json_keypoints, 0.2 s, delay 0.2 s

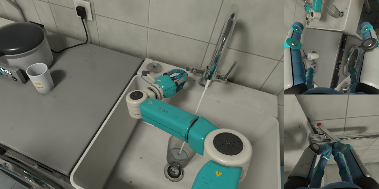R 561 -634 396, 32 -95 -3, -72 -26 64, 0, tips 0 -5 122, 5 0 123, 0 5 123, -5 0 123. L 327 30 654, 18 -72 -67, -98 -12 -13, 126, tips 0 73 123, 73 0 123, 0 -73 123, -73 0 123. Camera 136 -287 899, 59 -26 -76, -38 -93 3
{"right": {"points": [522.6, -520.8, 399.3, 568.6, -631.7, 389.8, 554.2, -637.0, 402.7], "thumb": [0.0, -5.2, 121.8], "index": [4.8, 0.0, 123.0], "middle": [0.0, 5.2, 123.4], "ring": [-4.9, 0.0, 123.3]}, "left": {"points": [306.0, 117.2, 734.1, 255.1, 21.5, 644.8, 398.9, 39.1, 663.4], "thumb": [0.0, 72.7, 123.1], "index": [72.8, 0.0, 123.1], "middle": [0.0, -72.8, 123.1], "ring": [-72.8, 0.0, 123.1]}}

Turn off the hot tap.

{"right": {"points": [529.7, -532.2, 391.4, 575.8, -643.1, 381.9, 561.4, -648.4, 394.7], "thumb": [0.0, -2.1, 118.9], "index": [-3.5, 0.0, 117.0], "middle": [0.0, -3.6, 117.0], "ring": [3.8, 0.0, 116.9]}, "left": {"points": [306.1, 117.3, 734.1, 255.3, 21.6, 644.7, 399.1, 39.1, 663.6]}}
